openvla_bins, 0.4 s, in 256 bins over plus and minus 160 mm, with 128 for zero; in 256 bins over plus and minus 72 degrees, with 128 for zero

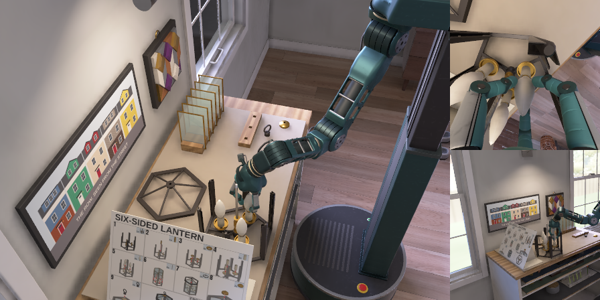R 78 169 1437, 0 73 69, 98 14 -15, 30, tips 0 -23 152, 19 11 152, -21 12 153. Base. Camera 2116, -3 -70 -71

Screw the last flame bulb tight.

128 128 128 128 170 169 26 128 128 128 128 128 128 128 128 128 128 128 128
